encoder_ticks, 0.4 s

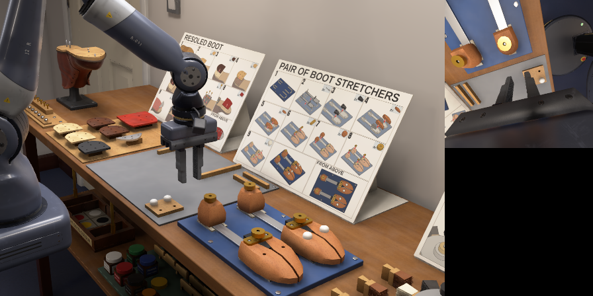R joints 29 26 102 0 51 66, 392 -186 91, 0 -1 -100, -100 9 0, 26. Torso joints 456. Base. Camera -248 -1079 577, 59 72 -36, 78 -63 2
2379,2346,3209,2044,2633,2800,26,456,0,0,2048

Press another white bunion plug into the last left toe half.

2291,2347,3315,2048,2530,2847,26,456,0,0,2048
